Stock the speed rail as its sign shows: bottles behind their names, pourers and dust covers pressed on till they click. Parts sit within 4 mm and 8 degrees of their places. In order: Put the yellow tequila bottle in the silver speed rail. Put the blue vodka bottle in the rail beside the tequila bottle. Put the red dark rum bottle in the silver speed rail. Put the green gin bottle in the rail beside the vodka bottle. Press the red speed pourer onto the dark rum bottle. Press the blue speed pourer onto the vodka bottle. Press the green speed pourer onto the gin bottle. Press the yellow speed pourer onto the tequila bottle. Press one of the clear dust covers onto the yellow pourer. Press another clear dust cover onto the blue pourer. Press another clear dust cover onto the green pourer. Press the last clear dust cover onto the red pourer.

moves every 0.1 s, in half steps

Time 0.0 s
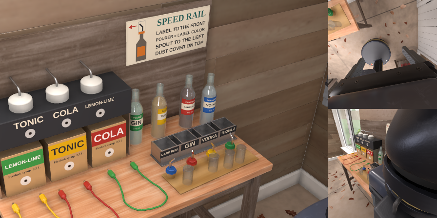C532 R658710611500600499584501554110e652617534

hold
B504502505
B514506516
R497500500 B527513531
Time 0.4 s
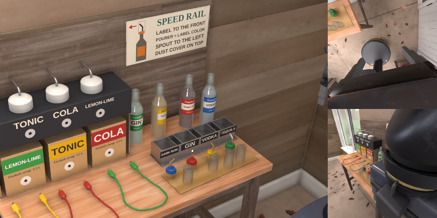C532 R651710613499600499583501556110e649617535

B539519545
B550522560
B560523571
B563524577
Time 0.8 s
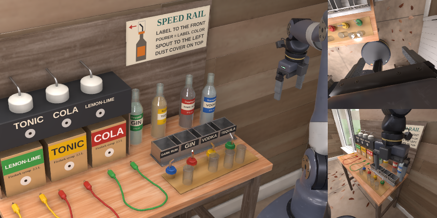C532 R612710621500600499573501569110e628618546

B558525570
B542520549
B528519535
B515513521
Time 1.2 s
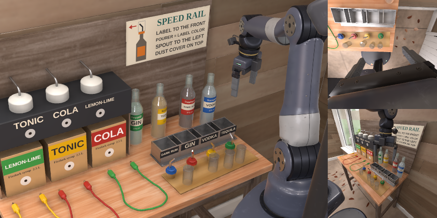C532 R578710623500600499562500579110e600617549

hold
hold
hold
hold
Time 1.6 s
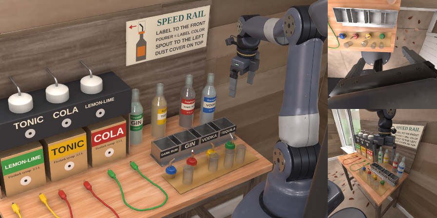C532 R578710622500600499562501579110e598617548

hold
hold
R485500505500498500497
R467500514502498501488
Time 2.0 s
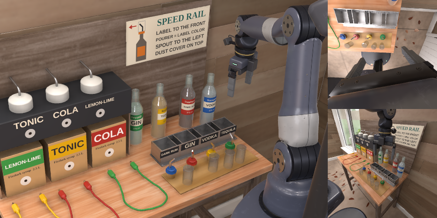C532 R577710623500600499561501579108e598617549

R440502525502496501500
R416504534503494503489
R400506541502492504500
R391506544502492504488
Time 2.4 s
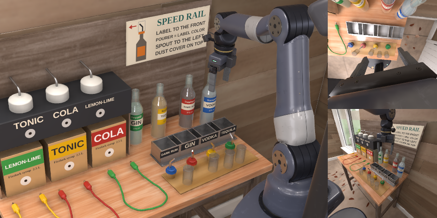C532 R557711631498600500557501582083e591621557

R390504546505492504500
R390504546505492504488
R389504544503490505500
R391504544503492505489
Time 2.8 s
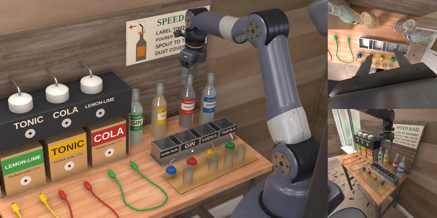C532 R532712640496600502552500586062e579629568

R391504544503492505500
R396504542502492504494
R415504535502494504500
R440506525503494503500
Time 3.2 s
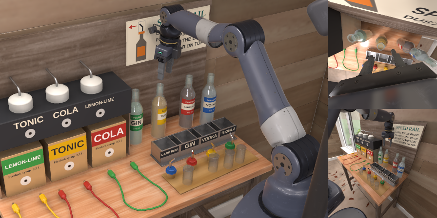C532 R511714649493600503547500588052e566642578

R468510512503496503500
R489514504
R500512500
hold
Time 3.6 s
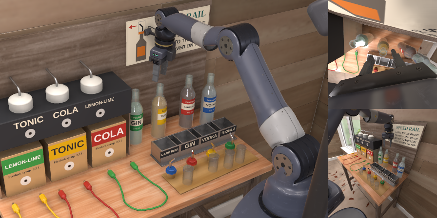C532 R508717650493600504546500589052e563645580

R503500500
hold
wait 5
R504496495
hold
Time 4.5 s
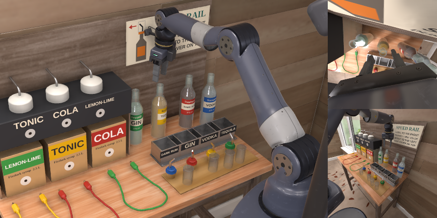C532 R509717650492600504546500589052e563645580

hold
hold
R504508498
R508520497500500500495
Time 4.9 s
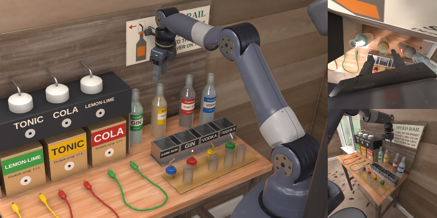C532 R509717650492600504546500589052e564645580

R508536497
R505546497500500500497
R501548498
R501542498
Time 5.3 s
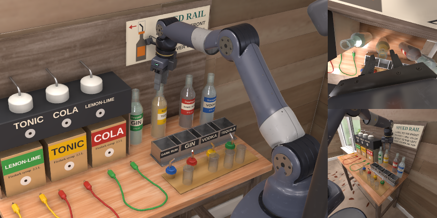C532 R510726649493600504546500589044e563646581

R501532498
R501520498
R501510498
hold
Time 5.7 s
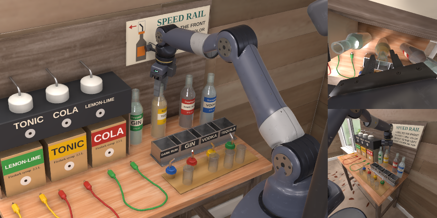C532 R510732649493600504546500589044e562647582

hold
R501496498500500500460
R501498498500500500460
R501498498500500500461
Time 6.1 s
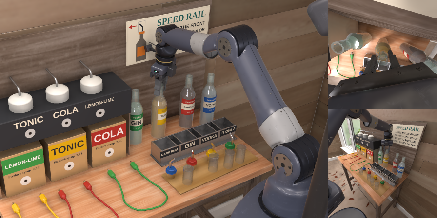C532 R510732649493600504546500589030e562647582

hold
hold
R503498500
hold
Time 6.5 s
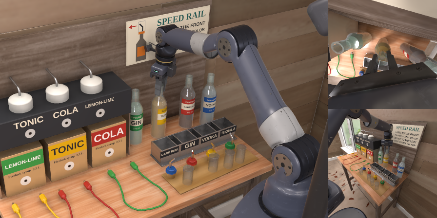C532 R510732649493600504546500589027e562647582

hold
hold
R501484498
R501466498
R504438498502504501500
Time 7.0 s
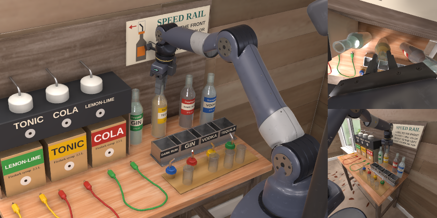C532 R510729649493600503546500589027e563647582

R513420498502510501500
R533426499502516501500
R555446500502520501500
R585466499502524501500
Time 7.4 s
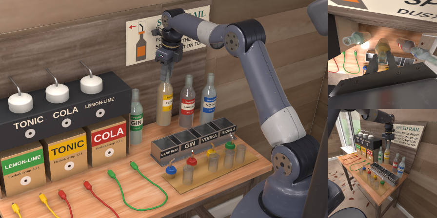C532 R516716649493600505556500583027e568640578

R608478500500526500500
R619484499500526500500
R618486501500526500500
R619484502500526500500
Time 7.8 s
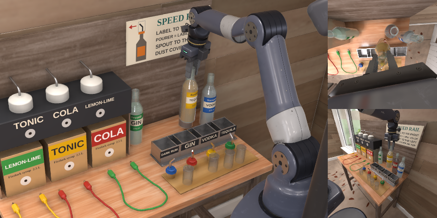C532 R537713650493600506569500572027e581631573

R619484502498526499500
R614486502500526500500
R605488500500524500500
R584490500500520500500
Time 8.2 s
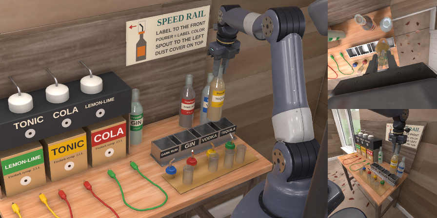C532 R562711651495600507582500557027e591626569

R555496500500514500500
R527506499
R508512499500502500500
R501508498500502500500
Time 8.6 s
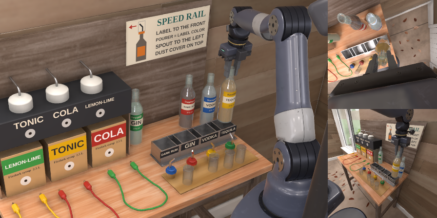C532 R573713651495600507587500550027e594626569

R500502500
hold
R500496497
hold
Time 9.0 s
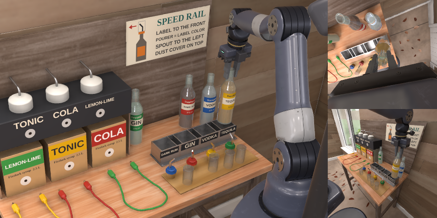C532 R572714651496600507587500549027e594626570

hold
R501494498
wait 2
R499506502
R496518502
R497532500
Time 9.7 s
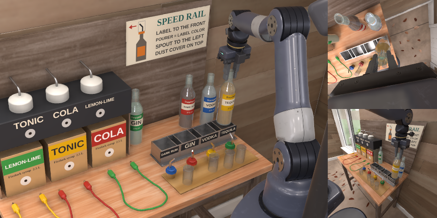C532 R572715652496600508587500549027e593627571

R501542498
R501550498
R500550497
R500536497
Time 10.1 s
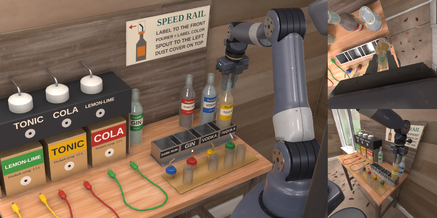C532 R572728652496600508587500549027e593629574

R501520498
R501506498
hold
hold
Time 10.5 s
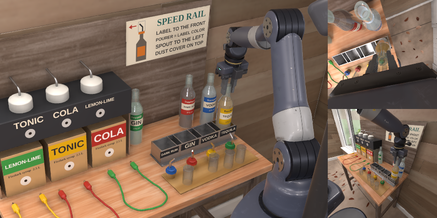C532 R572731652495600508587500549027e592630576

R500500497500500500519
hold
hold
hold
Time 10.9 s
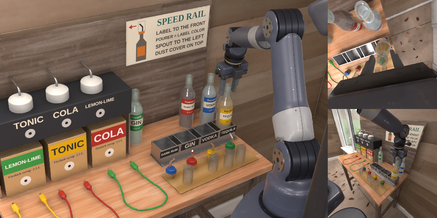C532 R572731652496600507587500549045e592630576

hold
R501498498
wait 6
R498500499
hold
hold
hold
R501484498
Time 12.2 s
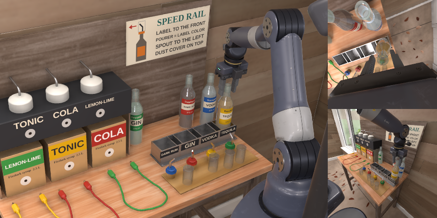C532 R571731652496600507587500549046e592630576

R501466498
R501448498
R497438503
R487450521500498500500
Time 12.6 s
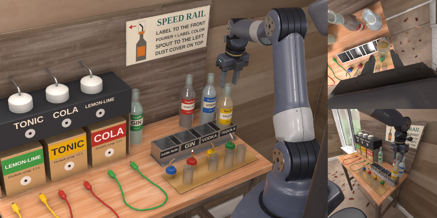C532 R571721652495600508587500549046e593628573

R476468540500496500503
R461486564500494500500
R451494579500494500500
R455500572500496500500
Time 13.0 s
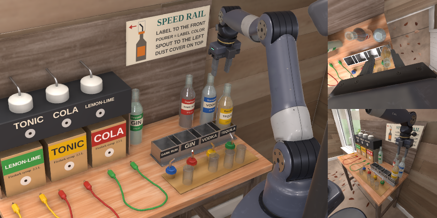C532 R563716665495600507585500553049e588636582

R466502552
R481508528502498501500
R494514510
R502512501
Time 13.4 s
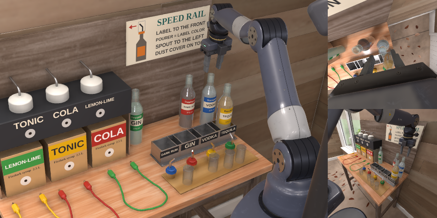C532 R558719673495600507584500554049e585643589

hold
R501500498
hold
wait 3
R500512500
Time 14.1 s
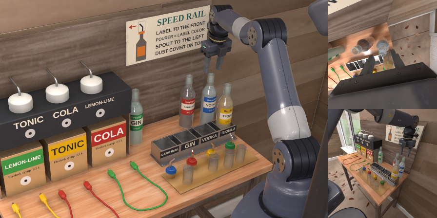C532 R558720673495600507584500554049e585643589

R499528502500500500495
R499544502
R500552500500500500494
R501544498
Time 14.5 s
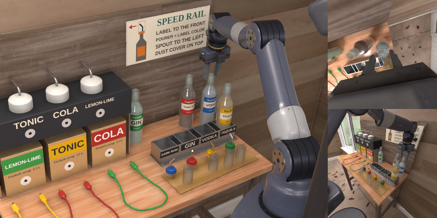C532 R558727673495600507584500554042e585646591

R501528498
R501512498
hold
R501498498
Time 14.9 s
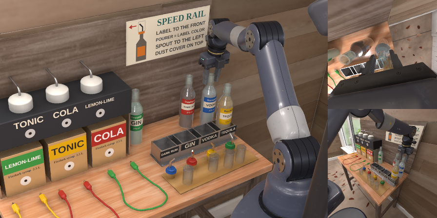C532 R558732674495600507584500554042e584647592

R503498497500500500460
R501498498500500500460
R501498498500500500460
hold
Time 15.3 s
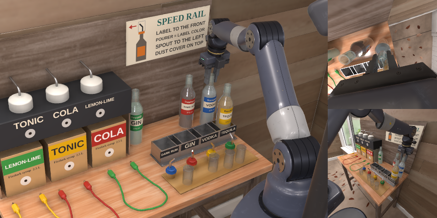C532 R558732674495600507584500554027e584647592

hold
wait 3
R500484497
R500468497
R500440497
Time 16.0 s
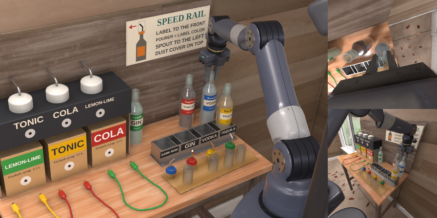C532 R558729673495600506584501554027e584646592

R499418489503498500500
R493420471
R488442450500498500500
R481462423500498500500
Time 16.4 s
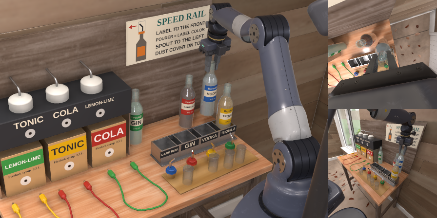C532 R557716668495600507584500555027e585639585

R477472404500496500500
R483476394
R490480397500498500500
R498486422500498500500
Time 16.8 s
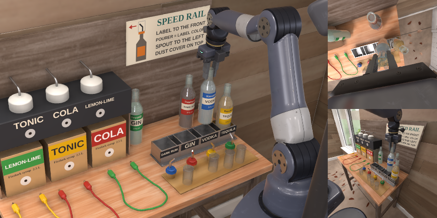C532 R553712644495600508582500557027e587626568

R500492448
R501504474
R501512490
R501510498
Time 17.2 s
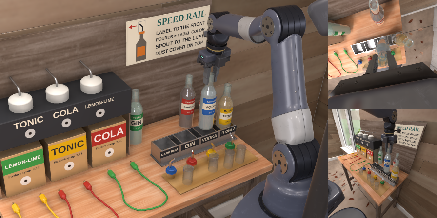C532 R553714639495600507582500557027e588624563

hold
hold
R501496498
hold
hold
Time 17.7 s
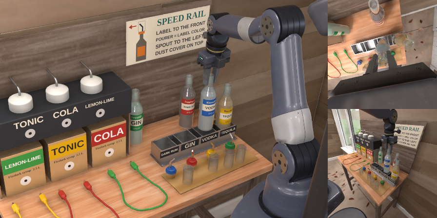C532 R553714639495600507582500557027e588624563

hold
R502506501
R500518503
R502532501500498500500
R500542500
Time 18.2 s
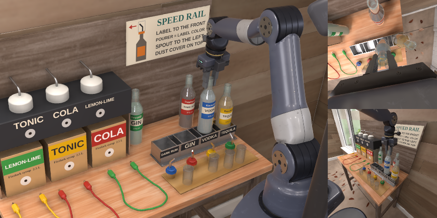C532 R553719640495600507582500557027e587625565

R501550498
R501550498
R501538498
R503520497
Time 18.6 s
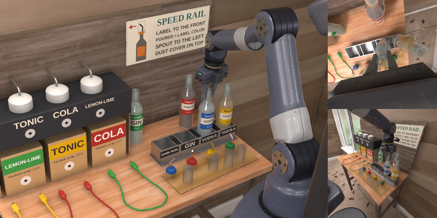C532 R553730640495600507582500558027e585628569

R501504498
R501498498
hold
hold
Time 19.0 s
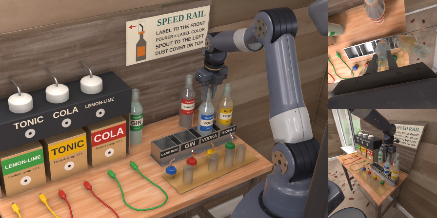C532 R553731640495600507582500558027e585628570

R500500497500500500519
hold
R501500498
hold
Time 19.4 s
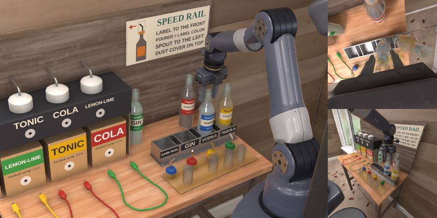C532 R553731640495600507582500558046e585628570

hold
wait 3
R501486498
R501468498
R501444498500502500500
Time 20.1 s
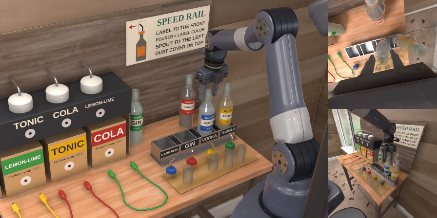C532 R553729640495600507582500558046e585627569

R499430502
R494436513500504500500
R485454530500506500503
R471476552500508500500
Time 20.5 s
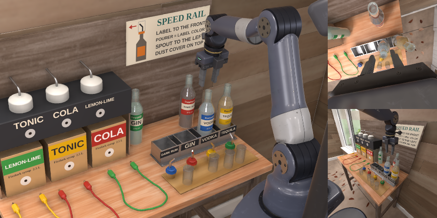C532 R551715643495600507583500555046e586626567

R460494574500510500500
R453506586500510500500
R453510586502508501500
R463510568502508501500
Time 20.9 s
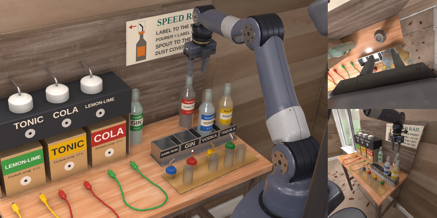C532 R541716661496600507587500549049e578638581

R474510549
R486512525502502501500
R495514509
R500508500
